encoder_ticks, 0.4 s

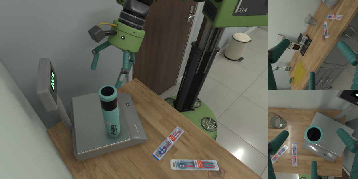R joints 50 86 -31 98 -115 92 25, 451 -578 1159, 32 -37 -87, -37 -90 24, 102. L joints 10 14 5 133 -108 89 -59, 425 75 1110, 38 -85 -38, -88 -20 -44, 102. Torso joints 816. Camera 807 -554 1490, -68 7 -73, 9 100 2
2614,3028,1691,3160,741,3099,2329,102,2163,2206,2108,3558,818,3066,1380,102,816

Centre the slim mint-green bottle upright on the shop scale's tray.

2542,3013,1645,3096,754,2994,2321,102,2163,2206,2108,3558,818,3066,1380,102,816
